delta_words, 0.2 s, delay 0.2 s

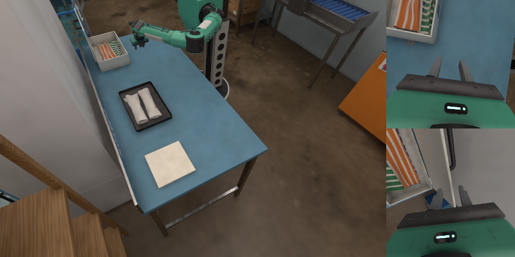R -793 631 1503, -51 82 -27, -72 -57 -40, 40. L -377 801 1302, -25 85 47, 88 0 47, 44. Base. Camera 967, -1 80 60, 100 1 0

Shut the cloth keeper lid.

R left 4 down 11 near 2 open 3 L right 0 B500500500
